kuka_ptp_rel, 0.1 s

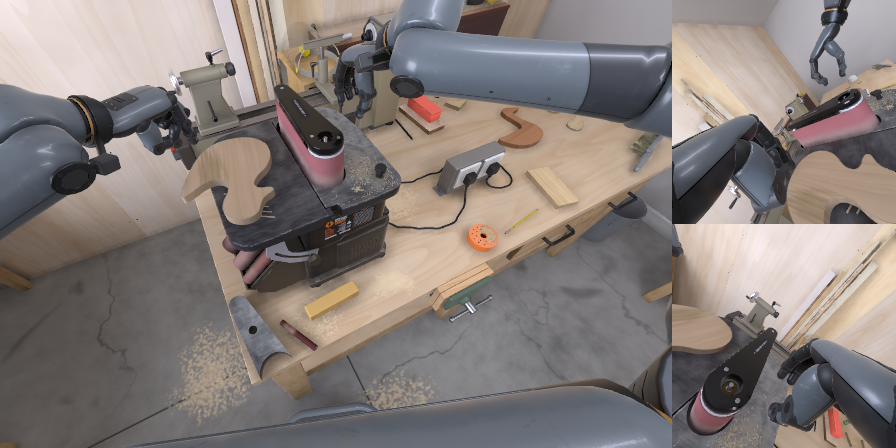R joints 78 69 -73 113 65 -50 49, 640 -103 1242, 9 8 -99, 91 40 11, 36, tips 17 22 123, 26 73 124, 6 75 124, -15 77 121. L joints 18 75 -19 127 63 -37 18, 585 199 1232, 34 -24 -91, -74 53 -42, 0, tips 23 -44 81, 24 -48 124, 6 -44 75, -13 -40 67. Torso joints 833. Base. Head -7 54. Camera 122 -9 1578, 58 -7 -81, -12 -99 0

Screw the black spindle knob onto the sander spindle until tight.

R: PTP_REL {A1 -0.51, A2 1.29, A3 0.72, A4 -0.68, A5 7.55, A6 0.89, A7 -11.91}
R: GRIP(42.5)
